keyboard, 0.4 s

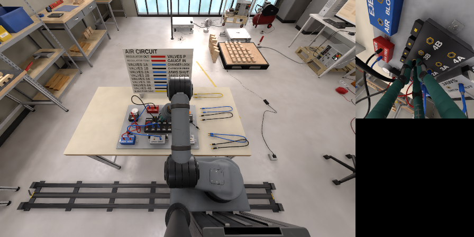R -134 781 494, -47 87 17, 82 50 -28, 15. Base. Head 0 57. Camera 843, 0 84 54, 100 0 0

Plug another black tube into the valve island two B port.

> r5 w1 z15
